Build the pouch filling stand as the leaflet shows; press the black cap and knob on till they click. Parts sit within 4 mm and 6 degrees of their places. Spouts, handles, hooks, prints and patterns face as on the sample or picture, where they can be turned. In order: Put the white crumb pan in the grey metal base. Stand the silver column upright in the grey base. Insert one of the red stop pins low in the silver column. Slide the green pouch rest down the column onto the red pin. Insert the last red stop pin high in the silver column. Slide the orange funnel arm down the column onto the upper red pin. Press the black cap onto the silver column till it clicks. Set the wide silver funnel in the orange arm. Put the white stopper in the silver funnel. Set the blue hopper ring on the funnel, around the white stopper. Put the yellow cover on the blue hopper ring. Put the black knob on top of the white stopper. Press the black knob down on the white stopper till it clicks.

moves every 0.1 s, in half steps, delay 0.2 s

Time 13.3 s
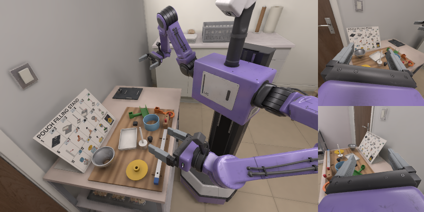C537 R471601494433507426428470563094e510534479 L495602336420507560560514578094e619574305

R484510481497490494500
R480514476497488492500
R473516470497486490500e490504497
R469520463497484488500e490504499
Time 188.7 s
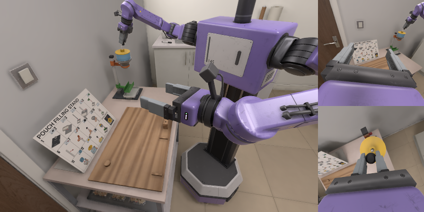C537 R433571522459589520543499590028e523563541 L495556336420507560560514578094e619529305

R493512507
R500512502
R502514500
R500512500
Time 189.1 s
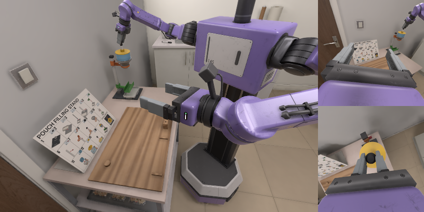C537 R430573524459589520543499591028e522564540 L495556336420507560560514578094e619529305

R498512500
hold
R500504500
hold
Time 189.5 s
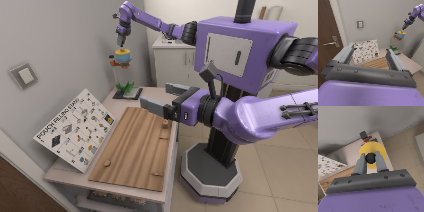C537 R430575524459589520543499590028e523564540 L495556336420507560560514578094e619529305

hold
R500506500
R498514500
R498520502
R496520502
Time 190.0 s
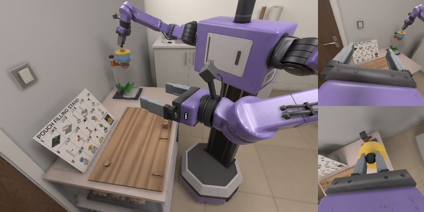C537 R430576524459589520543499590028e523565540 L495556336420507560560514578094e619529305

R496524502
R492528505
R489528507
hold
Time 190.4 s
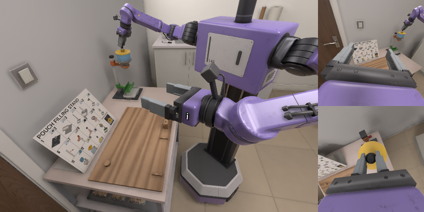C537 R431577524458588520542499591028e523566540 L496556335420507560560514578094e619529305

hold
R490518505
R492510505
R494502503
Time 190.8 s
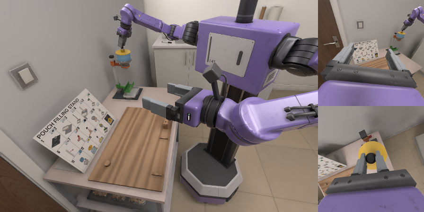C537 R431577524458588521542499591028e523566540 L496556335420506560560514579094e619529305

R496498502
R498498502
R500498502500500500514
hold
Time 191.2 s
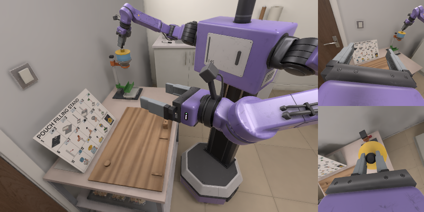C537 R430577524459589520542499591028e523565540 L495556336420507560560514578094e619529305

R500500500
hold
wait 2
R500486500
R500474500
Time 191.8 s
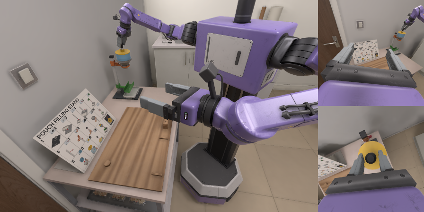C537 R430577524459589520542499591042e523565540 L495556336420507560560514578094e619529305

R500464500
R500464500
R496470500
R494478503
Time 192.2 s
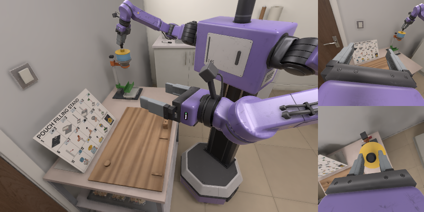C537 R430571524459589520542499591042e521563540 L495556336420507560560514578094e619529305

R494488503
R496494502
hold
R500500500500500500460
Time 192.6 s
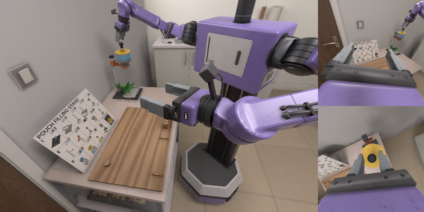C537 R429568525459589520542499591042e520562540 L495556336420507560560514578094e619529305

R500500500500500500460
R500500500500500500460
hold
hold
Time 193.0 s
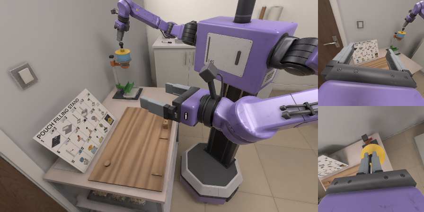C537 R429568525459589520542499591000e520562540 L495556336420507560560514578094e619529305

hold
R500506500
R500514500
R498520500
R498522502
R496524502
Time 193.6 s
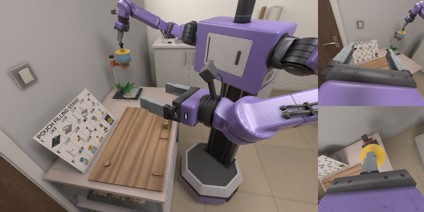C537 R429569525459589520542499591000e520562540 L495556336420507560560514578094e619529305

R492530505
R486536505
R485540507
R483540509
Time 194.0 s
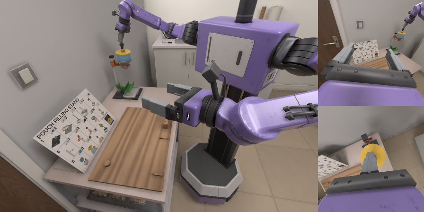C537 R430571524458588520542499591000e521563540 L496556335420506560560514578094e619529305

hold
hold
hold
R487520507
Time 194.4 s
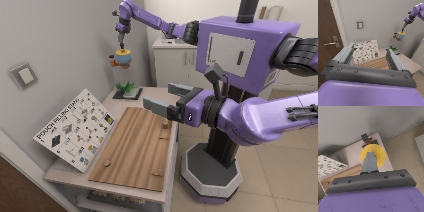C537 R430571524457588521542499591000e521563540 L496556335420506560560514579094e619529305

R489504507
R490492505
R496482502
R502484500
hold
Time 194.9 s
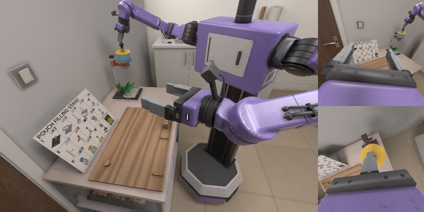C537 R429570525459589520542499591000e520562540 L494556336420507560560514578094e619529305

hold
R500498500
hold
hold
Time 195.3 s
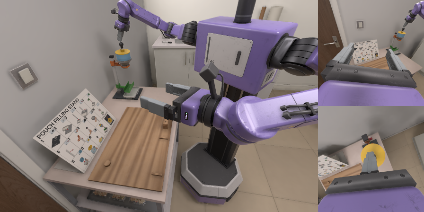C537 R429568524459589520542499591000e520562540 L495556336420507560560514578094e619529305

hold
R503480492
R502464482500500500540
R493456460500500500540
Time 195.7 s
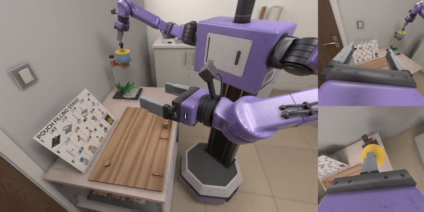C537 R429568525459589520542499591000e520562540 L494556336420507560560514578094e619529305

R481462439500500500535
R473466424
R471470420
R474472426
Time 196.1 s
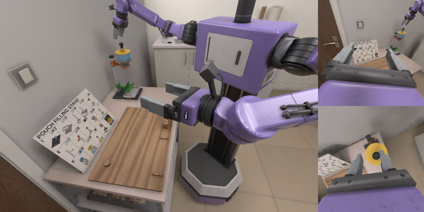C537 R427561517459589520542499591050e512557537 L495556336420507560560514578094e619529305

R476476436
R482480451
R489486465
R494492480
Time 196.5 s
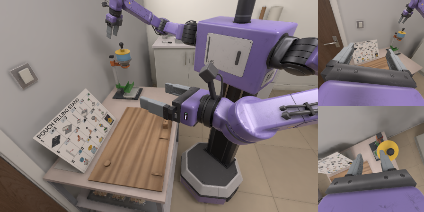C537 R423556504459589520543499590050e502553532 L495556336420507560560514579094e619529305

hold
hold
hold
hold
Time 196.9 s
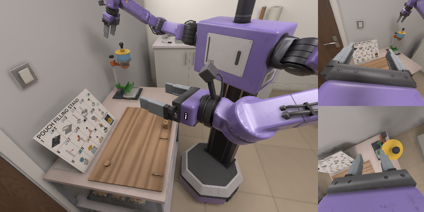C537 R421555501459589520543499590050e501552531 L495556336420507560560514578094e619529305

hold
hold
hold
hold
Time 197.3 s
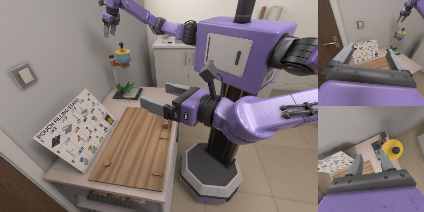C537 R421555501459589520543499591050e501552531 L495556336420507560560514578094e619529305

hold
hold
hold
hold
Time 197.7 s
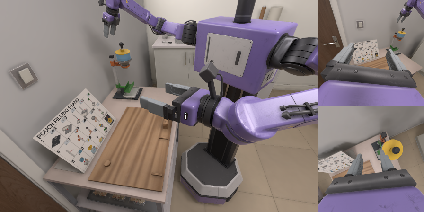C537 R421555501459589520542499591050e501552531 L495556336420507560560514578094e619529305

done
